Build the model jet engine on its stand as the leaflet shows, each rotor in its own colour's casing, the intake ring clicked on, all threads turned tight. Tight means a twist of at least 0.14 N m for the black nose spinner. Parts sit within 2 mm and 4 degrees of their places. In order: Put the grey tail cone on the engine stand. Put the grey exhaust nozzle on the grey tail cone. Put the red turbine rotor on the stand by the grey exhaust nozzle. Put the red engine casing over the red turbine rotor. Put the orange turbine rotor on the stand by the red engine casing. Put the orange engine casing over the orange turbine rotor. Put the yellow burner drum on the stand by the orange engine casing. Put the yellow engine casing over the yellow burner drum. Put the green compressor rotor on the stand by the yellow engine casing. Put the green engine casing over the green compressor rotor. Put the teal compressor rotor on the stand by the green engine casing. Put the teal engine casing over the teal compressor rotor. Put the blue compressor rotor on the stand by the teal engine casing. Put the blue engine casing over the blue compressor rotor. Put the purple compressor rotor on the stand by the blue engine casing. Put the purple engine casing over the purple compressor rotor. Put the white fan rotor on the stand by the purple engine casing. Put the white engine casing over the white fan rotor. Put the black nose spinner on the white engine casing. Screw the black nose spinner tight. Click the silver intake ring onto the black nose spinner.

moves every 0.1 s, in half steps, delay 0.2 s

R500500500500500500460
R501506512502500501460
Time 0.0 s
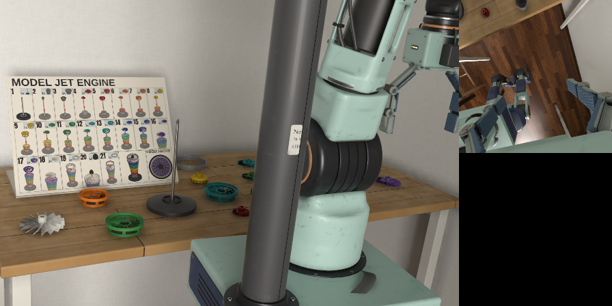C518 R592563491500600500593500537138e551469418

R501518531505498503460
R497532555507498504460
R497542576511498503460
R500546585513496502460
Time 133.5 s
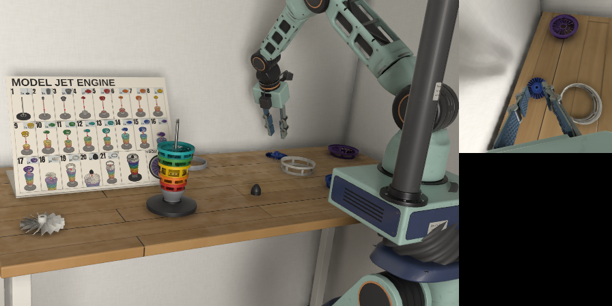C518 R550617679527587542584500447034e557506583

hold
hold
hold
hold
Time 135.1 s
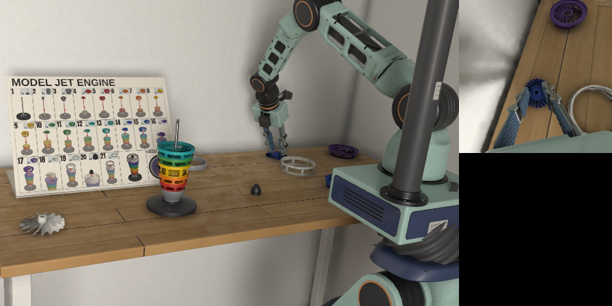C518 R551632682528587542584500445034e554516589

hold
hold
hold
hold
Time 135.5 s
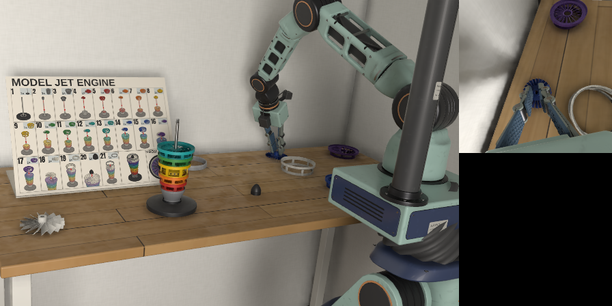C518 R551632682528587542584500445016e554516589

hold
R499478498
R496454493
R487436477500498500500
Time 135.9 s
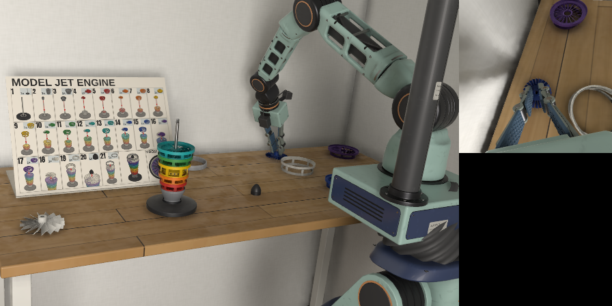C518 R551632682528587542584500445016e554516589

R476430459500494500500
R463434436500490500500
R451444416498488499500
R444450406499486498500
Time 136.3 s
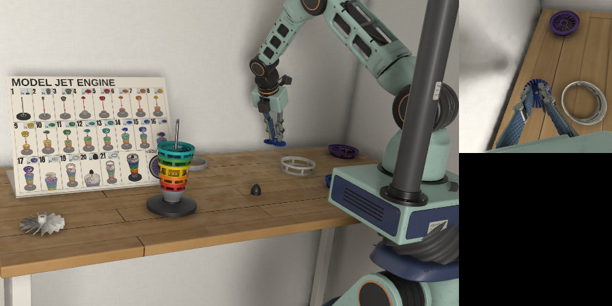C518 R547618675525586543586501448016e555506582

R443454404499486498500
R440454401498486501500
R440454401498486501500
R442456402499484498500
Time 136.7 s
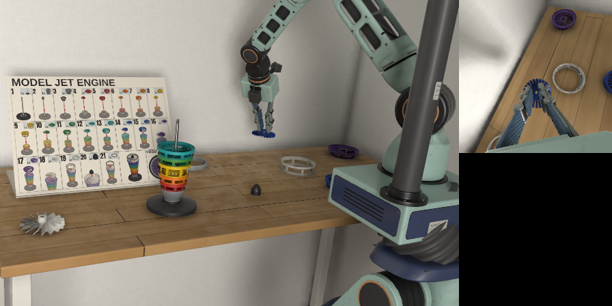C518 R534607655521586546591501458016e555494565

R442456402499484498500
R442456402498486499500e528470452
R441456403498486499500
R439454403500486500500
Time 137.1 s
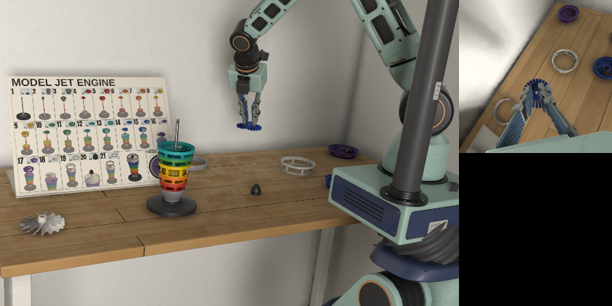C518 R521596633515586548595501470016e559485549

R438452401500484500500
R440454401498484499500
R442454400498486499500
R440454401500486500500
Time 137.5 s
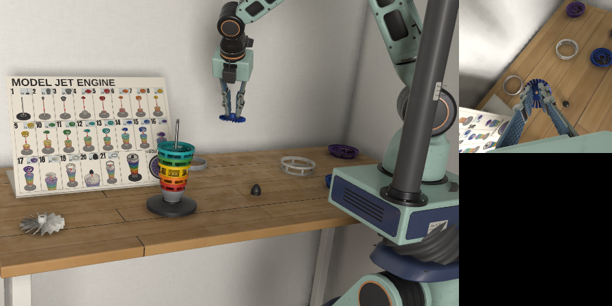C518 R508586611509586550598500481016e565479540

R441454403500484500500
R440454401500484500500
R442456402500484500500
R440454401500484500500
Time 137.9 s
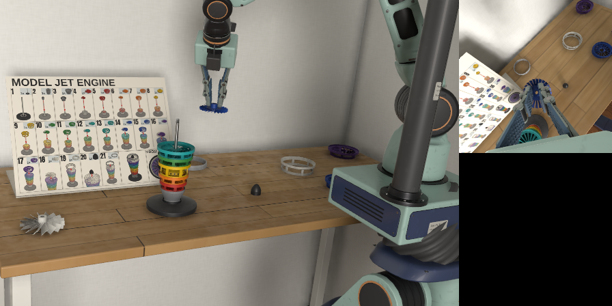C518 R495576589503586550600500493016e569477533

R441456405500484500500
R448466413500486500500
R459478429500490500500
R470494453498492501500
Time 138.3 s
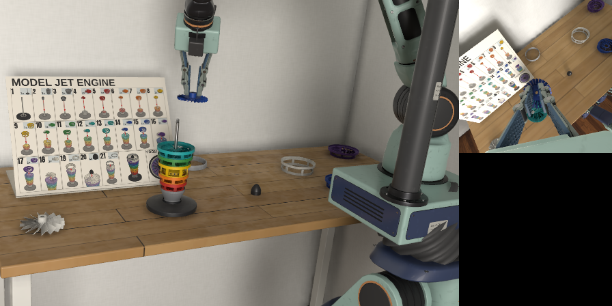C518 R482566568497586551600500505016e568477528

R481508472
R493512490500498500500
R499510496
hold
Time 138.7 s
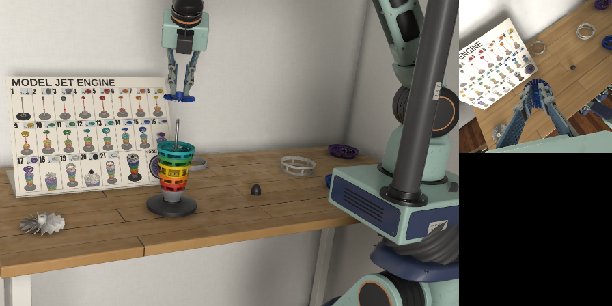C518 R477565559495587550600500510016e565479525

R500502500
hold
hold
R500516500
R500530500
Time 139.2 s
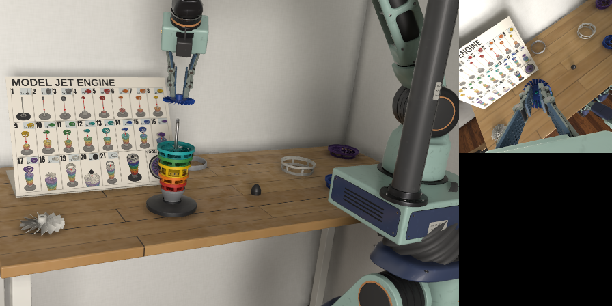C518 R477566558495586550600500510016e564480524

R500536500
R500534500
R500528500
R500518500
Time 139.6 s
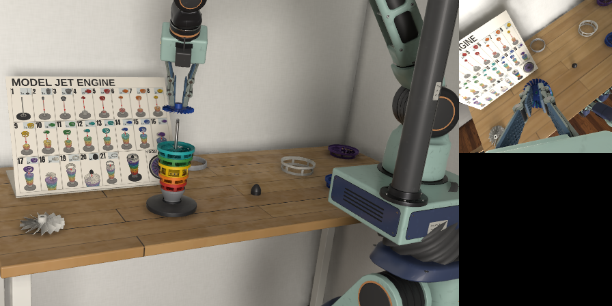C518 R477572558495586550600500510016e563480524

R502514499
R500512500
hold
hold
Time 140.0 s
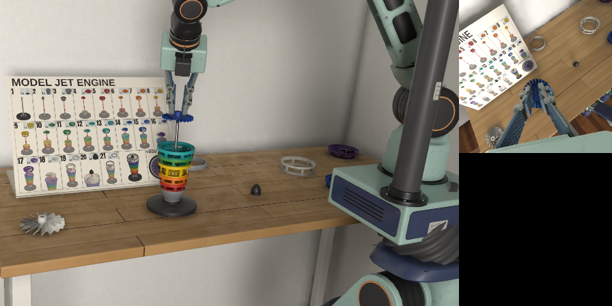C518 R477577558495586550600500510016e561481524

hold
hold
R500518500
R500540500
R500556500
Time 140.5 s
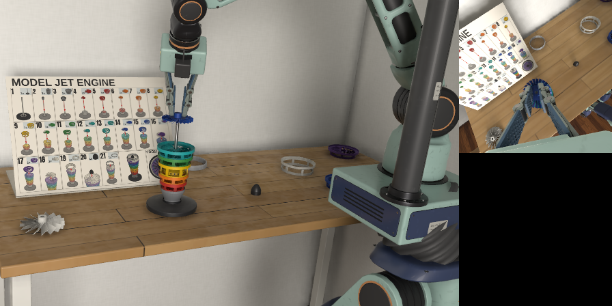C518 R477577558495586550600500510016e561482524

R500562500
R498554501
R500538500
R500524500
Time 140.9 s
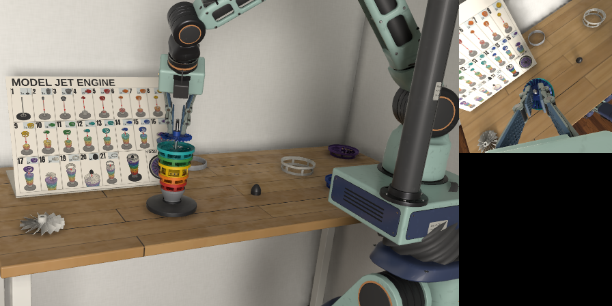C518 R477589558495586550600500510016e557484523

R500516500
R500508500
R500504500500500500518
hold
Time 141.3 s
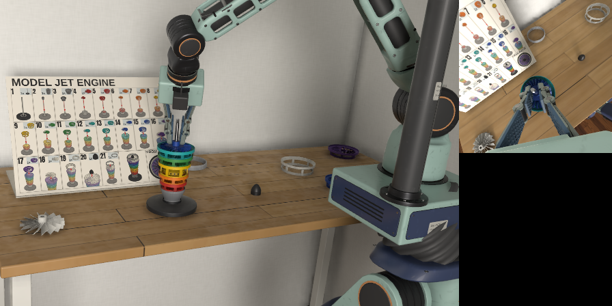C518 R477594558495586550600500510016e554486522

hold
hold
hold
hold
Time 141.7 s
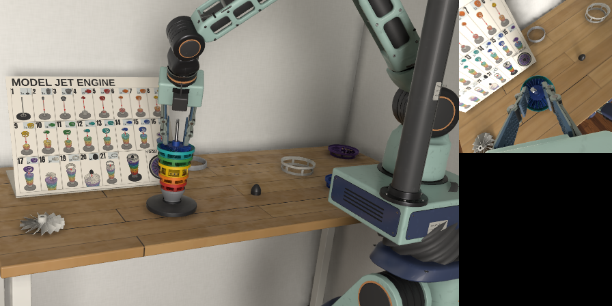C518 R477595558495586550600500510034e554486522

R501478489
R503456476
R507436467
R513424467500504500540
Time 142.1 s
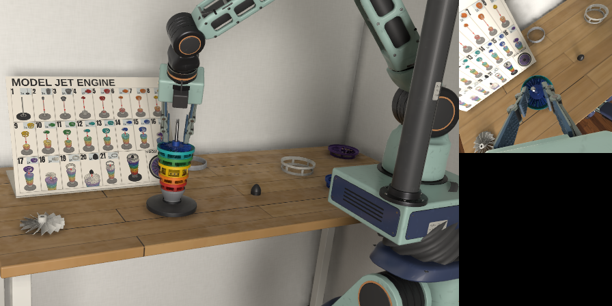C518 R477591557495586550600500510034e555486522

R535416484500512500540
R559422510499520498540
R583452541499528498540
R599490563499536498540
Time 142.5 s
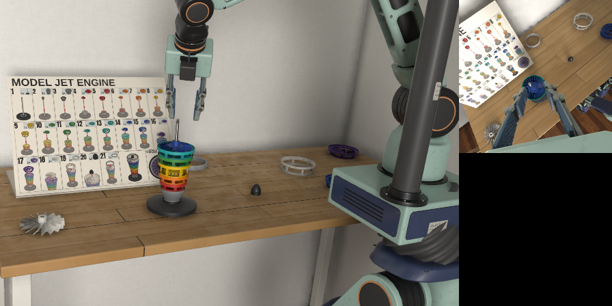C518 R483574552497586550600501504049e563480521

R606518571500538500540
R603532568500538500529
R603542568499538498500
R601548569499536498500
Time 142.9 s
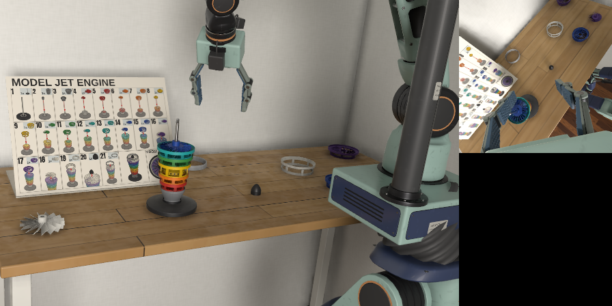C518 R504573565510587549598501479105e575474526

R598550565499534498500
R600550565501536498500
R597550563500536500500
R597548563500534500500
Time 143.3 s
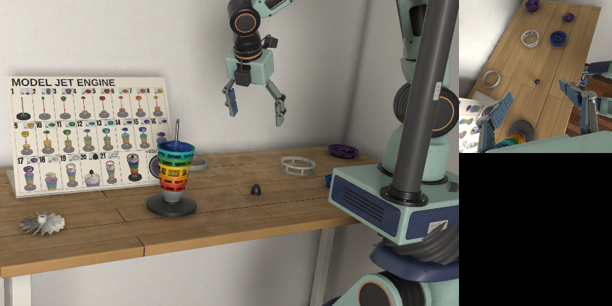C518 R526584579523587544588500453112e579473530

R597548563500534500500
R598550565500534500500
R597548563500534500500
R597546563500534500500
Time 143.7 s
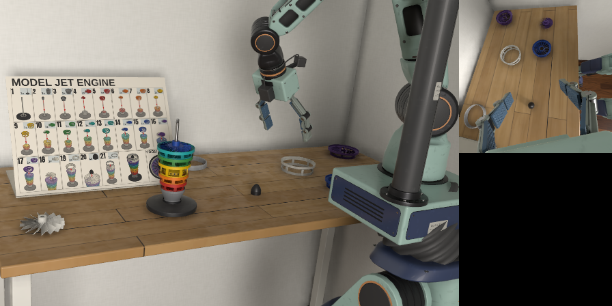C518 R548595594534587536572500431112e579473535

R598548565502534499500e460522534
R598548565502534499500
R595548562500532500500
R593548563500532500500
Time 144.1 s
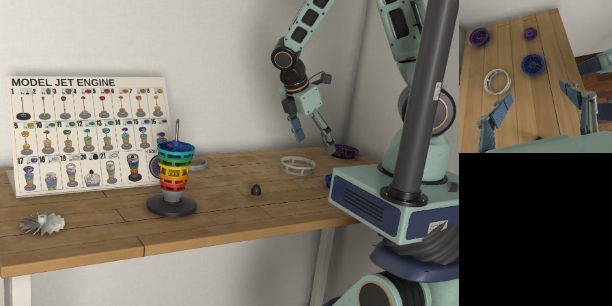C518 R570606608543587526551500414113e572476542

R580548554502528499500
R565548544502522499500
R539542526502512499500
R518534511502506499500
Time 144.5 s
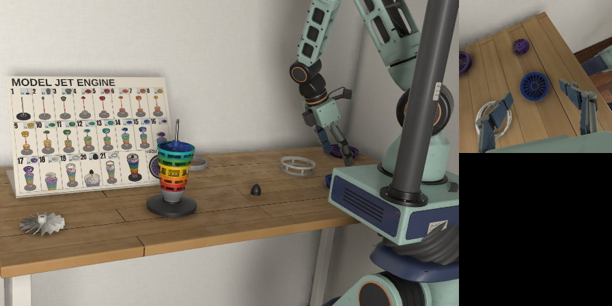C518 R589617620548587515530499405112e564484557

R505518503
hold
R500500500501498502500
hold
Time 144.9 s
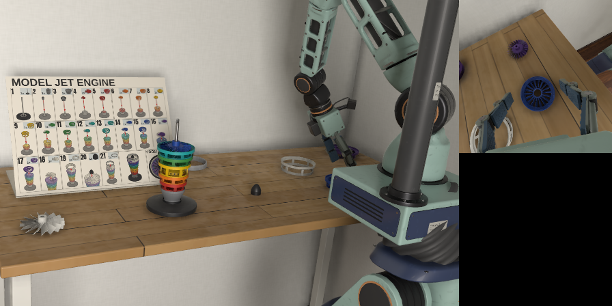C518 R593623623549586513525500403112e560490564

hold
R500514500
R501530502
R501536502
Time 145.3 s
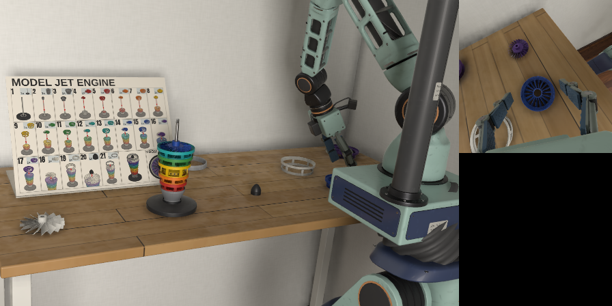C518 R593623623548587513526500403112e560490564

R501532502
R502528499
R500524500
R499514498
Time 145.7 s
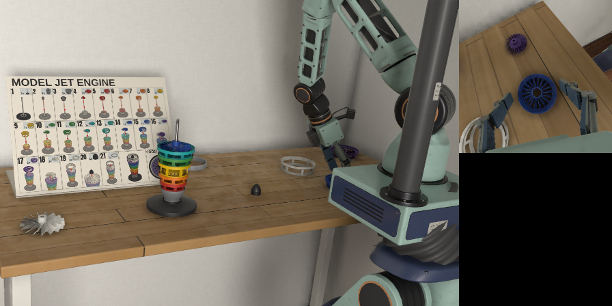C518 R593630623548587513526500403112e556494568

hold
R500500500
R500500500500500500460
R500500500500500500460
R500500500500500500460
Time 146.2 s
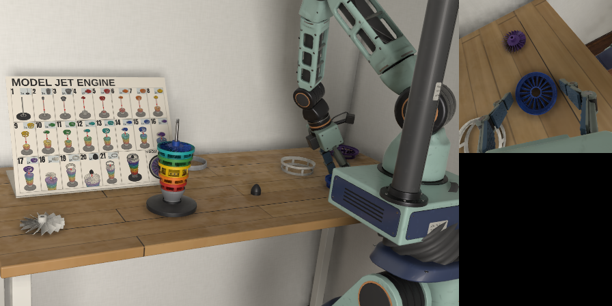C518 R593633623548587513526500403112e555497569

R500500500500500500460
R500500500500500500460
R500500500500500500490
R500500500500500500490
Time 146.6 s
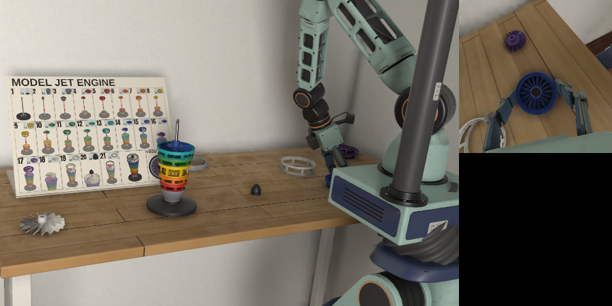C518 R593633623548587513526500403095e555497569

R500500500500500500490
hold
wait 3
R498478499
R493452496500498500500
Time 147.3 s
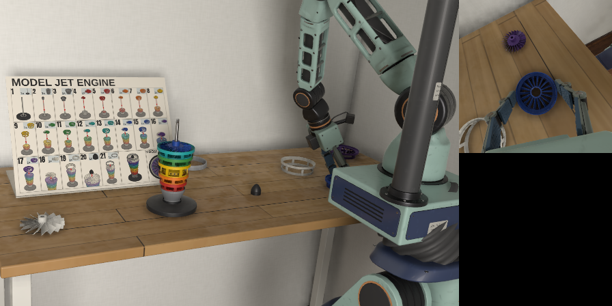C518 R593633623548587513526500403095e555497569

R482430489500494500500
R468420482500488500500e543442442
R445418470499482498500e549442432
R428420459499476498500e547450426
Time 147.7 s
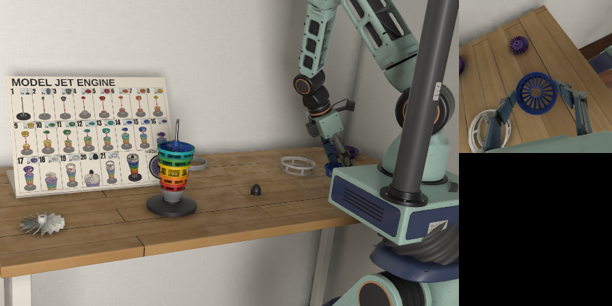C518 R590621621547587515530501405095e559490563

R416422454499472498500e550456427
R410426449499470498500
R407432446498468499500
R400436444498466499500
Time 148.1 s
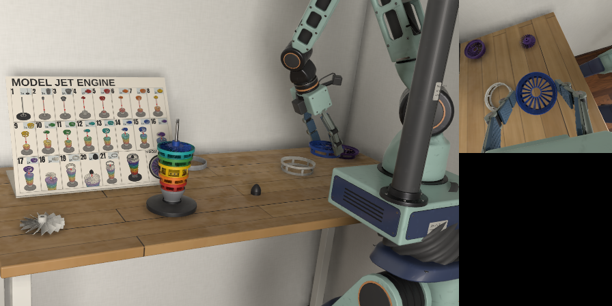C518 R574604612543587525548501412095e571478547

R400442444499466498500
R398448444500466500500
R393456441500464500500
R391460440500462500500
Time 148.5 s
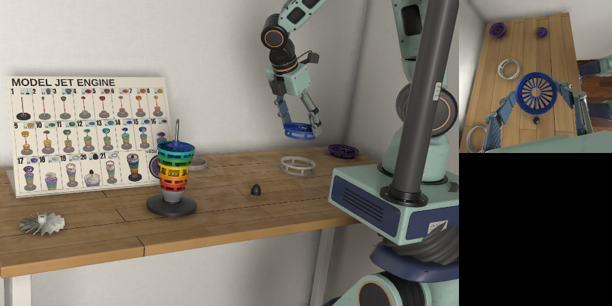C518 R553590600536586535569500427095e580473537

R391466440499462498500
R390468438498462501500
R390472438498462501500
R388470439500462500500
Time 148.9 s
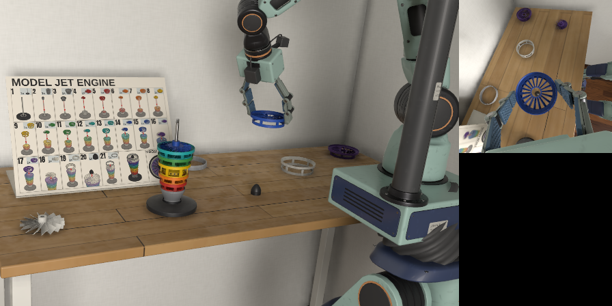C518 R529581587526586544586500450095e581472532

R391472440500462500500
R391472440501462502500
R390470438501462502500
R395472441501464502500
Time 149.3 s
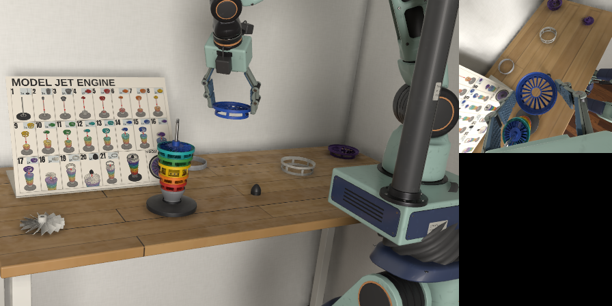C518 R505575574512586549597499477095e575474529

R406480448499468502500
R420488454499472502500
R445502470501480502500
R468514484501488502500
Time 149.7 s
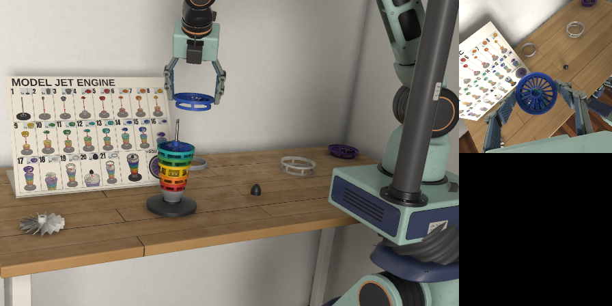C518 R483570561499587550600500502095e567478526

R486514494500494500500
R498508499
R500504500
hold
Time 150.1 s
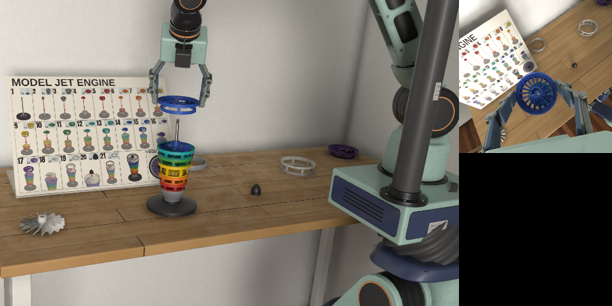C518 R477572558495586550599500510095e562481524

R501502502
hold
hold
hold
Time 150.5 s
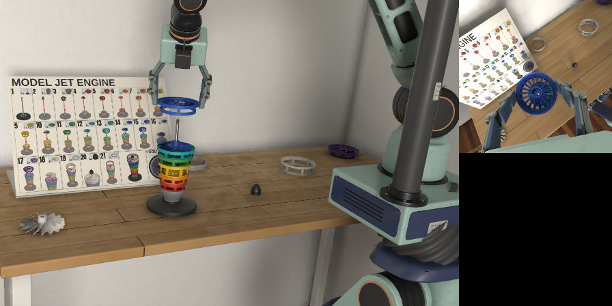C518 R477572558495587550599500510095e562481524

R502520499
R502546499
R501568502
R500576500
R500568500
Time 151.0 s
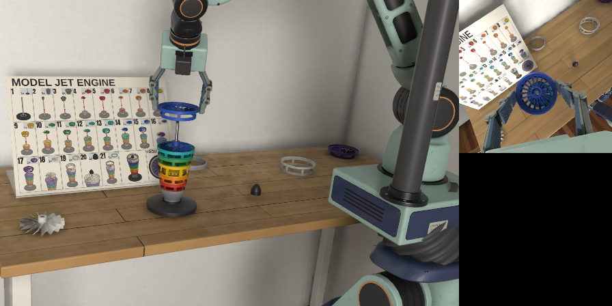C518 R477577558495587550599500510095e561482524

R500548500e484512488
R502530499
R499518498
R500514500
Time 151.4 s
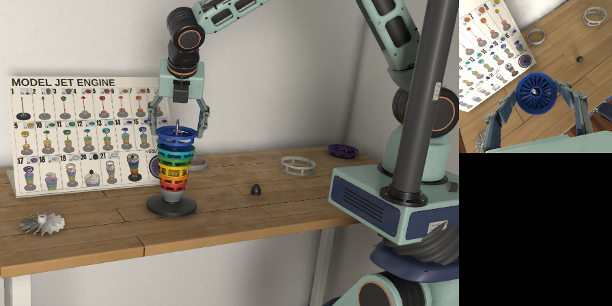C518 R477592558495586550600500510095e555485522

R500512500
R500506500
R500502500
hold
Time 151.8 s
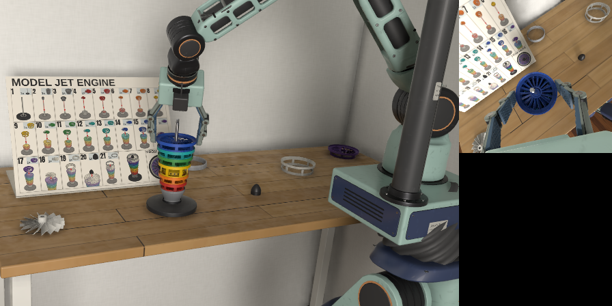C518 R477595558495587550599500510095e554487522

R500502500500500500500
hold
R500502500500500500517
hold
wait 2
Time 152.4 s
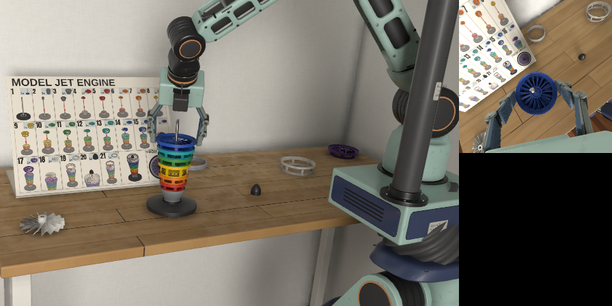C518 R477595558495587550599500510097e554486522

hold
hold
R504476493
R510456493500504500500
R527458528500514500500
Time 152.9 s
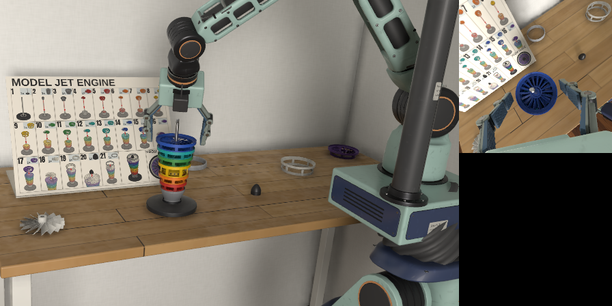C518 R477595558495587550599500510112e554486522

R544474573500522500500
R564494598500528500500
R580512597500532500460
R593522585500534500460
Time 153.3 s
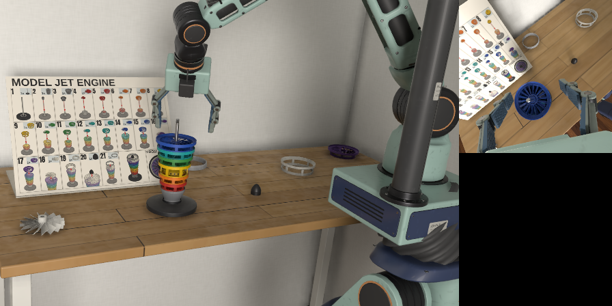C518 R483587565499587550600500501112e559483524

R605522576499536498460
R610520564499534498460
R617524560500536500460
R618524555502536499463
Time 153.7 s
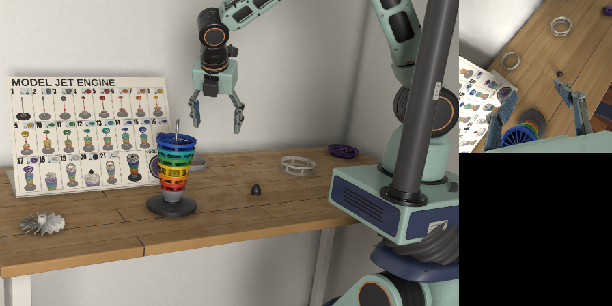C518 R503591584512587548597501476085e563480530

R619522553501534498500
R617522551499534498500
R619522553500536500500
R617522551500536500500
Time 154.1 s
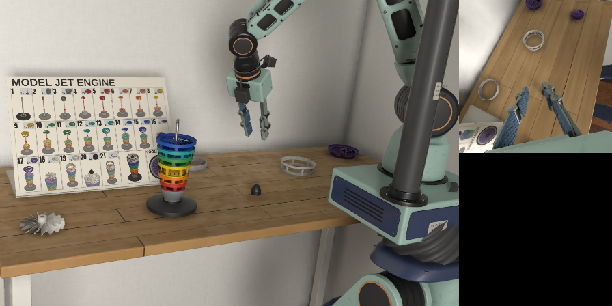C518 R529596596524587544587501451034e569477534

R619522553500536500500
R618522553499534498500
R619522553499534498500
R617522551502534499500
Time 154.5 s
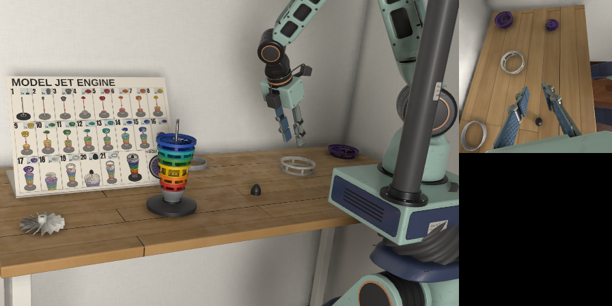C518 R555601608535587535570501429034e572476540

R617522551502534499500
R619522551500534500500
R622522554500536500500
R618520553502534499500
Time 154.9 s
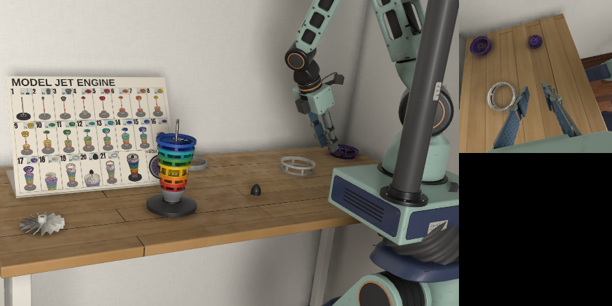C518 R581606619543587525550500413034e571478549

R618520553501534498500
R617522551502534499500
R615524552502532499500
R603526545502528499500
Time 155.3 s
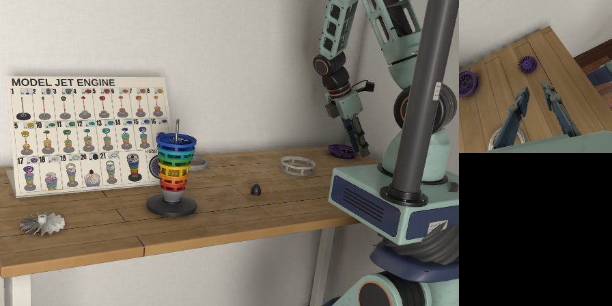C518 R608611631548587512524500403034e571484565

R583530536502524499500
R551532525502516499500
R522530512
R507518504
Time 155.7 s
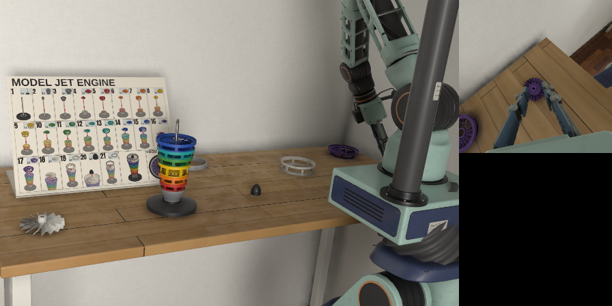C518 R630618640550587500501500400034e576493583

R502506501500500500500
hold
R498500501
hold
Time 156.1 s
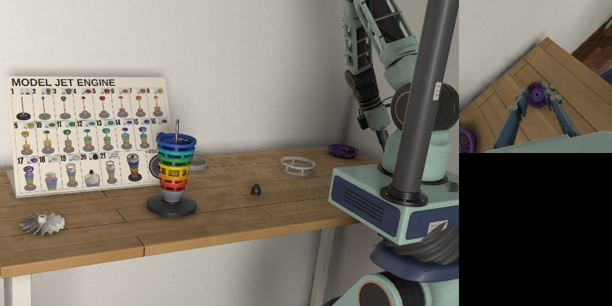C518 R634622642550587499498500400034e576496588

hold
R499516502
R497532503
R497538503
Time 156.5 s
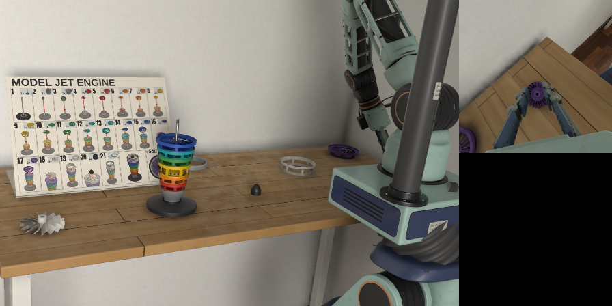C518 R633622642550587499498500400034e576496588

R499534502
R501530502
R500524500
R500512500
